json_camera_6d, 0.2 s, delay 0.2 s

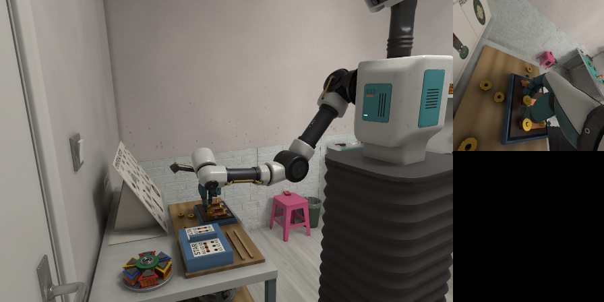R -73 200 1054, 2 97 22, 9 -23 97, 27, tips 15 26 124, 24 68 125, 6 68 125, -10 42 56, -22 41 51. Base. Camera 493, -3 -97 -23
{"arm": {"position": [-0.073, 0.200, 1.054], "rotation": [-0.995, 0.002, 0.097, 0.094, -0.225, 0.970], "gripper": 0.027, "thumb": [0.015, 0.026, 0.124], "index": [0.024, 0.068, 0.125], "middle": [0.006, 0.068, 0.125], "ring": [-0.010, 0.042, 0.056], "little": [-0.022, 0.041, 0.051]}, "base": [0.000, 0.000, 0.000]}

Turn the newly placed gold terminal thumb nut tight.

{"arm": {"position": [-0.070, 0.198, 1.054], "rotation": [-0.684, 0.176, -0.708, -0.729, -0.133, 0.672], "gripper": 0.034, "thumb": [0.015, 0.022, 0.125], "index": [0.024, 0.072, 0.125], "middle": [0.006, 0.071, 0.126], "ring": [-0.010, 0.041, 0.063], "little": [-0.021, 0.040, 0.058]}, "base": [0.000, 0.000, 0.000]}
